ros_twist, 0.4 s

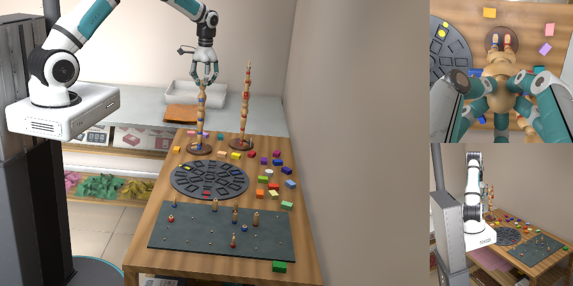R 365 550 311, -1 0 -100, 65 76 -1, 27, tips 0 -21 146, 21 -6 146, 13 17 146, -13 18 146, -20 -7 146. Base. Camera 810 -1036 790, -21 89 -41, 96 26 6

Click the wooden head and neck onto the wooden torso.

twist: {linear: {x: -0.001, y: 0.000, z: 0.004}, angular: {x: 0.00, y: 0.00, z: 0.00}}
gripper: {position: 0.030}
thumb: {thumb_x: 0.000, thumb_y: -0.030, thumb_z: 0.014}
index: {index_x: 0.040, index_y: -0.011, index_z: 0.019}
middle: {middle_x: 0.023, middle_y: 0.031, middle_z: 0.018}
ring: {ring_x: -0.023, ring_y: 0.033, ring_z: 0.018}
little: {little_x: -0.035, little_y: -0.011, little_z: 0.016}
cmd_vel: {linear: {x: 0.000, y: 0.000}, angular: {z: 0.000}}
